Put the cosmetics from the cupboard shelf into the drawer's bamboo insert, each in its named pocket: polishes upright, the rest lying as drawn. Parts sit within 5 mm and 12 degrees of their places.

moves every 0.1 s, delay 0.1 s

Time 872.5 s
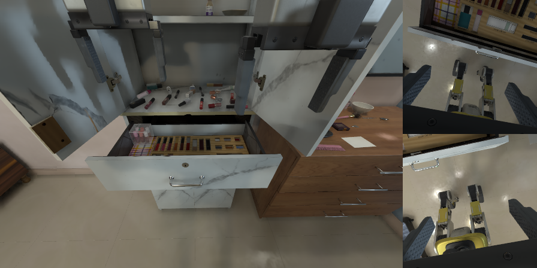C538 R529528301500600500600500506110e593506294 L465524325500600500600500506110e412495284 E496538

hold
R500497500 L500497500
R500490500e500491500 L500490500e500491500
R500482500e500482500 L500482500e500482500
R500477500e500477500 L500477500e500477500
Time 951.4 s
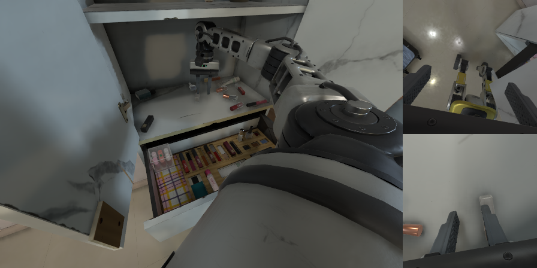C545 R500581395498599486400498502034e549535349 L407516255501600501557498582110e403486187 E450545

R492502510499502499500
hold
hold
hold
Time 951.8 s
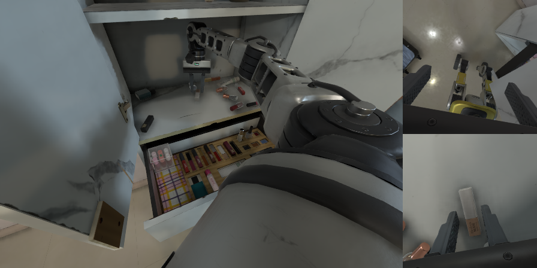C545 R495581399499598482400500505034e537534350 L407516255501600501557498582110e403486187 E450545

hold
R500505501
R500510501
R500511500
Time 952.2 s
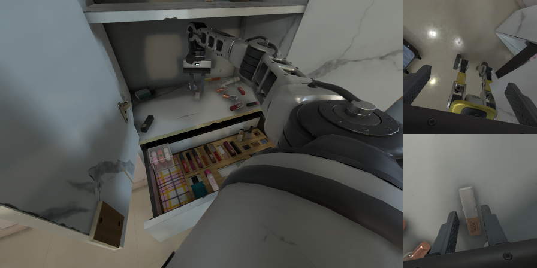C545 R495582399499598483400500505034e537534350 L407516255501600501557498582110e403486187 E450545

R500508500
R500504500
hold
hold
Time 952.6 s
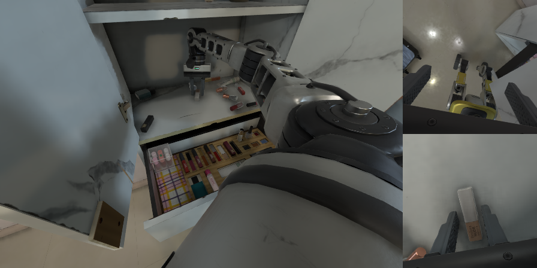C545 R495586399499598483400500505034e537536350 L407516255501600501557498582110e403486187 E450545

R500500500500500500483
hold
hold
hold
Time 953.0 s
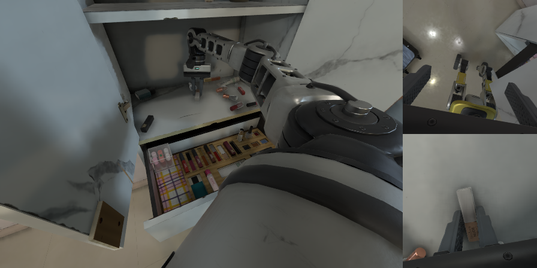C545 R495586399499598483400500505019e537536350 L407516255501600501557498582110e403486187 E450545

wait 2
R500493500
R501486499500499500500
R503483496501493499500
R507486491502485497500
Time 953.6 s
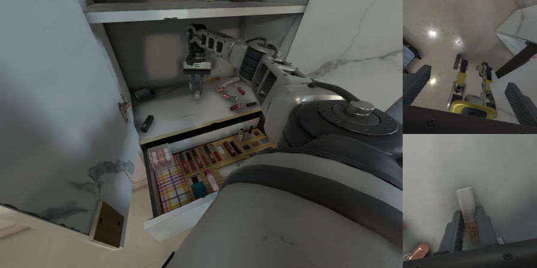C545 R495582399500599483400500503019e537535350 L407516255501600501557498582110e403486187 E450545

R513491484502474495500
R519497478502464494500
R522500473500459495500
R523501470499457497500
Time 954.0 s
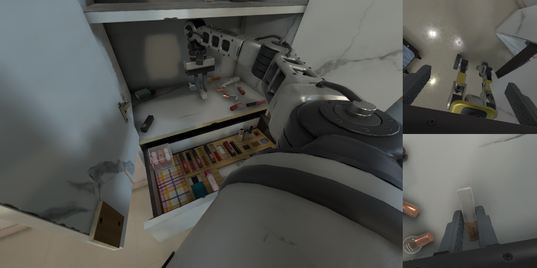C545 R501579392513599489408508461019e546533349 L407516255501600501557498582110e403486187 E450545

R524501468498457500500
R525500466496457503500
R525500464496457506500
R523500464496458509500
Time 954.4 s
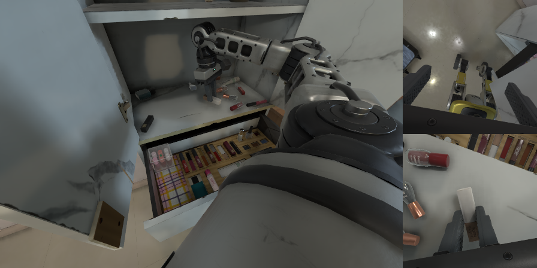C545 R512579378516599496450505414019e562533344 L407516255501600501557498582110e403486187 E450545

R522502465496458510500
R521504466496458510500
R519506469498458510500e537497469
R516509472499458510500e534500468
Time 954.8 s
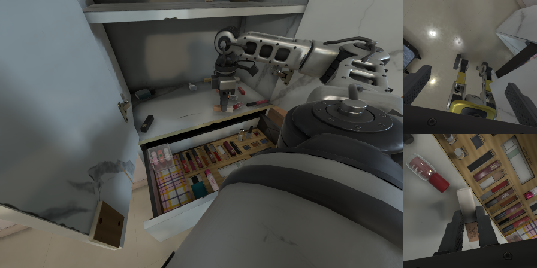C545 R521580363504600498511498401019e582531333 L407516255501600501557498582110e403486187 E450545

R513514476501459510500
R510518480503459510500
R507522485505459510500
R504525488507459509500e516500476
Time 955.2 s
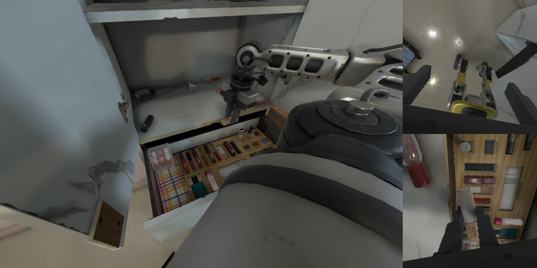C545 R527587353489599499566507425019e594530319 L407516255501600501557498582110e403486187 E450545

R501530491509459506500e510501484
R499534493512459504500e506500490
R496538494513459499500e498499503
R493540495514460495500e491498515
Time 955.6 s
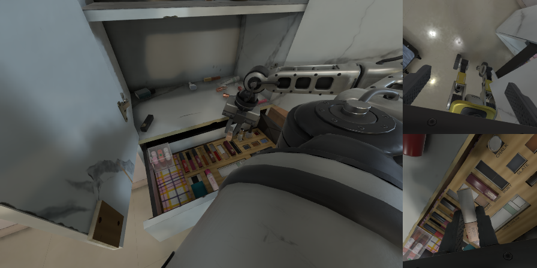C545 R527600349480598505596520478019e599530311 L407515256501600501557498582110e403486187 E450545

R492539496513464491500e485500524
R492534497511469489500e481502528
R493525498508478490500e482505525
R496516499505487492500
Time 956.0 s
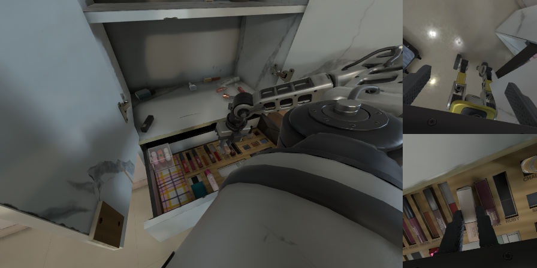C545 R523616347489598514595506531019e593530320 L407516255501600501557498582110e403486187 E450545

R498506501503494496500
hold
R500500500
hold
hold
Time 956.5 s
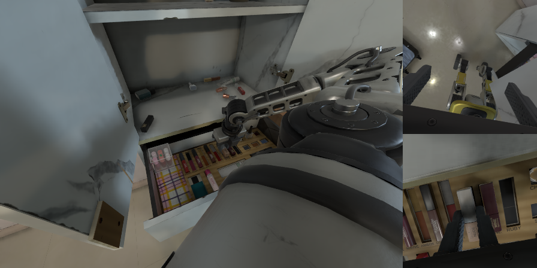C545 R523619348493598517592500539019e589531325 L407516255501600501557498582110e403486187 E450545

R500504500
R500509499
R500510499
R501507500499500499503
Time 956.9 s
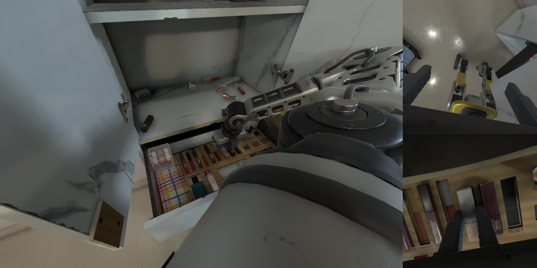C545 R523621347493598517592500539019e588532326 L407516255501600501557498582110e403486187 E450545

hold
R500501500500500500500
hold
hold
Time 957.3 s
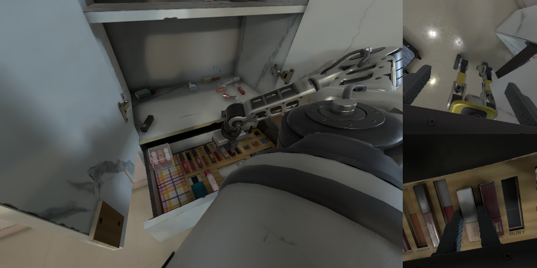C545 R523623347493598516592500539022e588532327 L407516255501600501557498582110e403486187 E450545

hold
R500494500
R501486500
R504474501
R508463504501501500507
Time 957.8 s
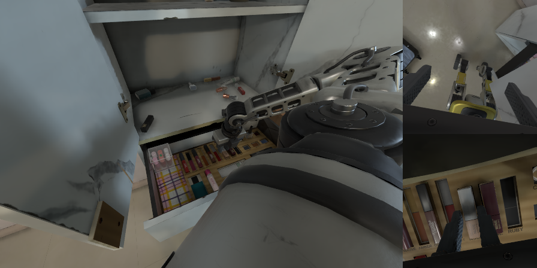C545 R523620347493598516592500539022e589531326 L407516255501600501557498582110e403486187 E450545

R514451508501502500500
R520444514502503501500e522497466
R522444523503504501500e516501472
R522449532503504501500e508503484
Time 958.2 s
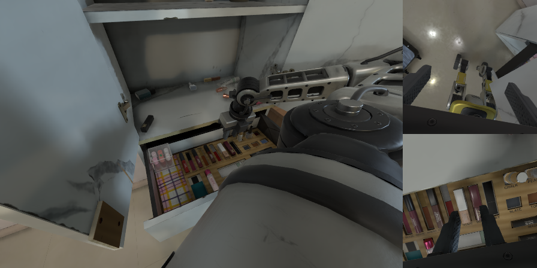C545 R529600351493598518593500536029e597529314 L407516255501600501557498582110e403486187 E450545

R520459544503504501500e501503498
R519469553504504501500e494504510
R518480560504504501500
R517489563504504501500
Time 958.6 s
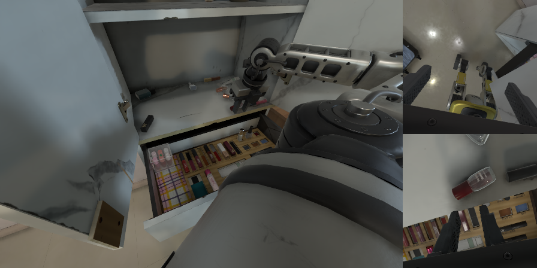C545 R537582368492597523595500531029e599530311 L407516255501600501557498582110e403486187 E450545

R515497565504504499500
R513501565504504498500
R511505561504503498500
R509506555504503499500
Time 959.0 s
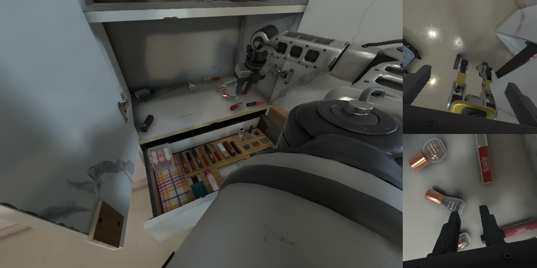C545 R544579396494596528597499525029e591530323 L407516255501600501557498582110e403486187 E450545

R507506542504503501500
R506505527504503503500
R504502513
hold
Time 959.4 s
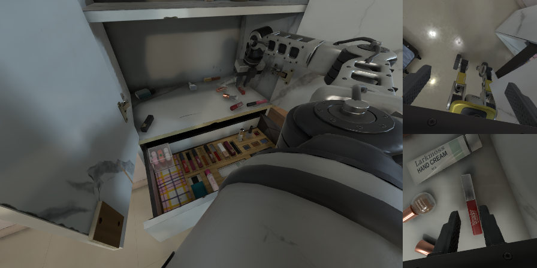C545 R547581414493594533598500521029e583531331 L407516255501600501557498582110e403486187 E450545

R499500501
hold
R500502500
R500505500
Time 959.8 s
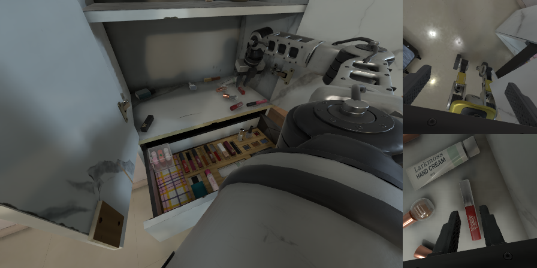C545 R547581415493594534598500521029e583531331 L407516255501600501557498582110e403486187 E450545

R500508500
R500509500
R500508500
hold
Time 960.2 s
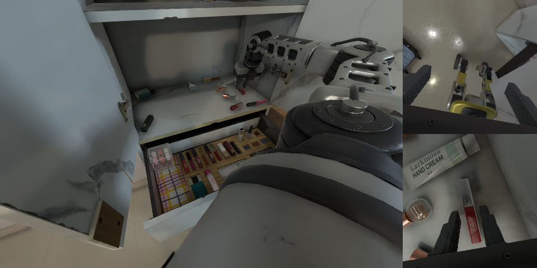C545 R547584415493594534598500521029e583531331 L407516255501600501557498582110e403486187 E450545

hold
hold
R500500500500500500484
hold
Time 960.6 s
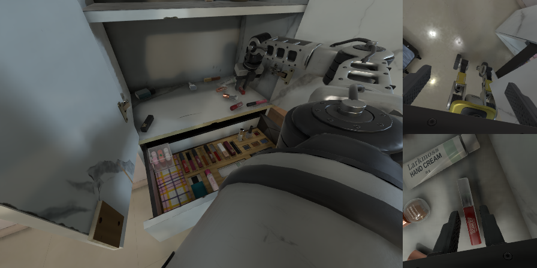C545 R547585415493594534598500521029e583531331 L407516255501600501557498582110e403486187 E450545

hold
hold
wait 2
R500493500
R499486499
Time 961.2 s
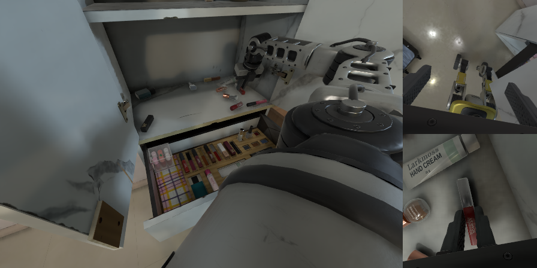C545 R547585415493594534598500521015e583531331 L407516255501600501557498582110e403486187 E450545

R497482492500499499500
R494484482499498497500
R489488466498496495500
R485494451497495495500e517500483
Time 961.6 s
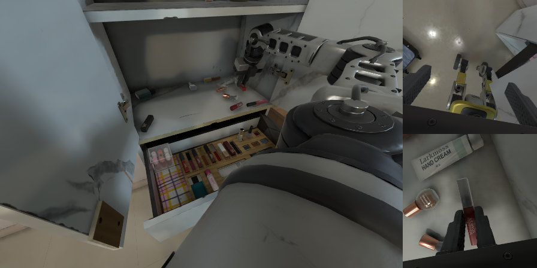C545 R545578409495594533597497523015e585531330 L407516255501600501557498582110e403486187 E450545

R486497442498494498500e522500476
R488498439499494502500e525500469
R491499437500495505500e526500463
R493501436500495507500e525503458
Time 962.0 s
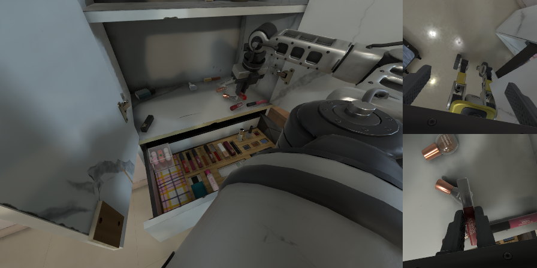C545 R540577385494595531595496531015e594530320 L407516255501600501557498582110e403486187 E450545

R493504436499495507500
R493508438498496507500
R491516445495497507500
R488525456494497507500e508504475
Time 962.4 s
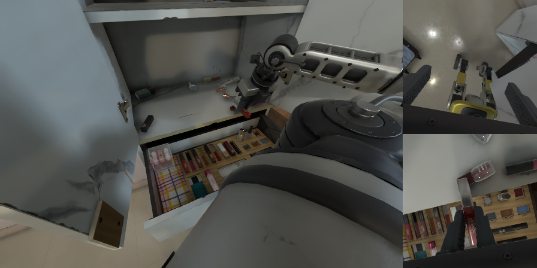C545 R537579358483594530593505537015e603531301 L407516255501600501557498582110e403486187 E450545

R483538469493498505500e502504495
R478548481494499503500e496502516
R473552490498499500500e489501534 Le499500500
R471552495503500498500e482503545 Le499499500
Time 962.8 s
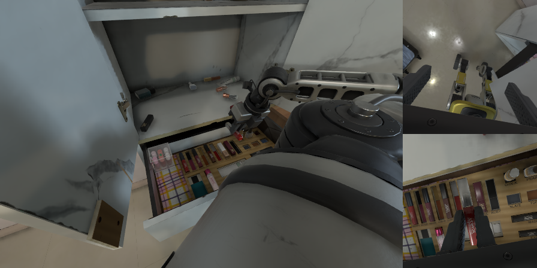C545 R529596346477595522591514538015e604532298 L407515255501600501557498582110e403486187 E450545

R472547498506500496500e474505552 Le500499500
R475540499507500494500e467506553
R481529500506500494500
R487518500503500496500
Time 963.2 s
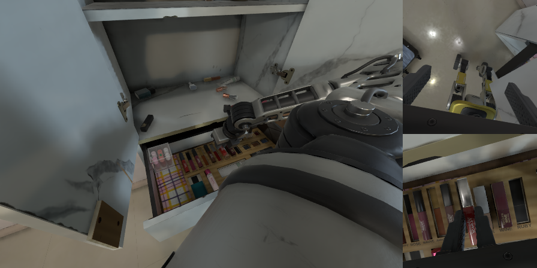C545 R517615345484594529592504539015e594533319 L407515255501600501557498582110e403486187 E450545

R494508500501501498500
hold
hold
hold
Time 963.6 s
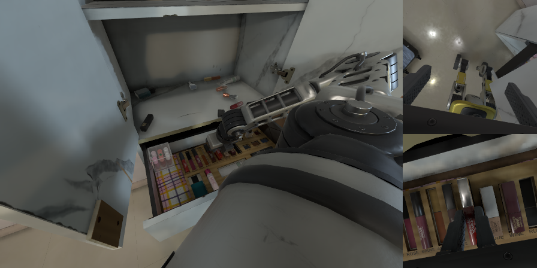C545 R515618345487594531592500538015e587534327 L407515255501600501557498582110e404486188 E450545

R499504501500499500500
R500508501
R500509500
R500507500500500500503e494497506
R500504500
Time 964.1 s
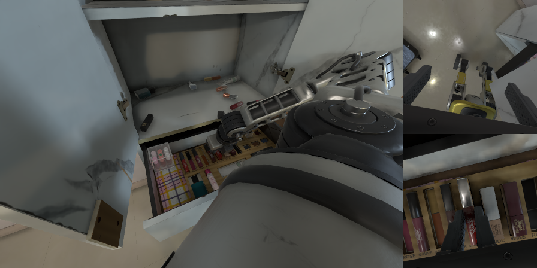C545 R515621346486594531592500539015e586534328 L407515255501600501557498582110e404486187 E450545

hold
hold
hold
hold
R500500500
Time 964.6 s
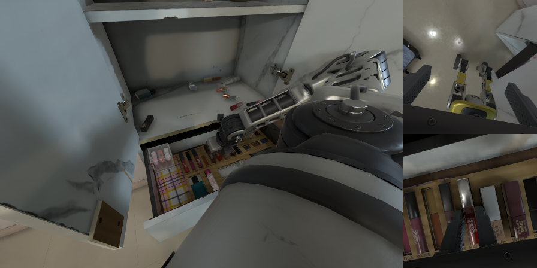C545 R515622346486594531592500539018e585534330 L407516255501600501557498582110e403486187 E450545

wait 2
R500494500
R500486501
R504474502499503500500
R509463504497507499525
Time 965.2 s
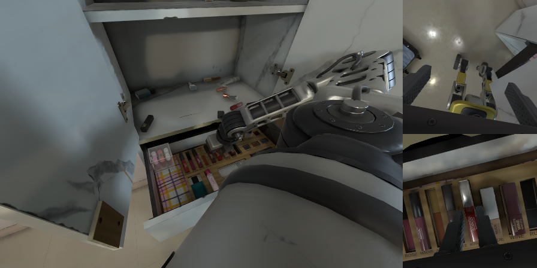C545 R515618346486594531592500539018e586534328 L407516255501600501557498582110e403486187 E450545

R516453508496513498500e520501476
R521447513496519498500
R523446520500524498500
R524449529504527496500
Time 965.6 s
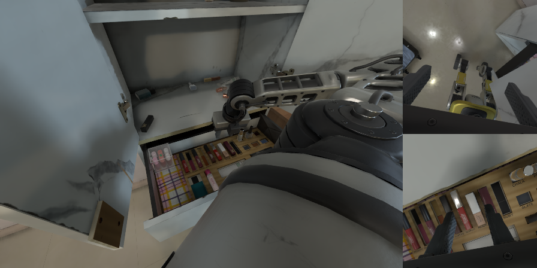C545 R523598350495596529598500517043e594534319 L407516255501600501557498582110e403486187 E450545

R521458541507530496500
R518467552509531497500
R514477559508530497500
R512485562507529497500
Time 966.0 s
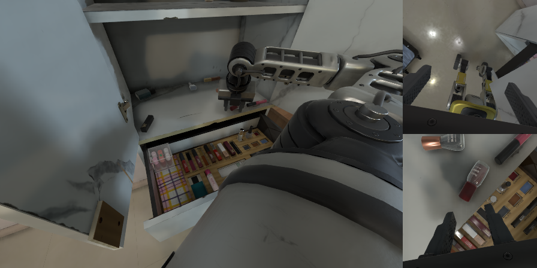C545 R531581369514592536596496474043e592533321 L407516255501600501557498582110e403486187 E450545

R510490564508528497500
R510492565509526498500
R510495565511526498500
R510496565512525498500
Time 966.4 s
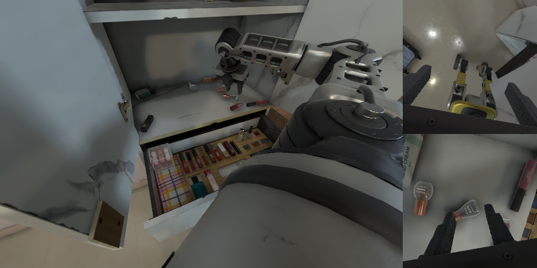C545 R536576396532588537578498438043e580532334 L407516255501600501557498582110e403486187 E450545

R510497564513524498500e459497524 Le500500501
R510499561513523498500
R509499556513519499500
R507502549512516499500
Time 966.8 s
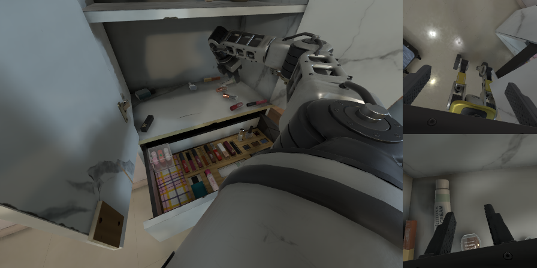C545 R540576422547580537552509415043e562531344 L407516255501600501557498582110e403486187 E450545

R506502538511512499500
R504501526508508499500
R503500515505504499500
hold
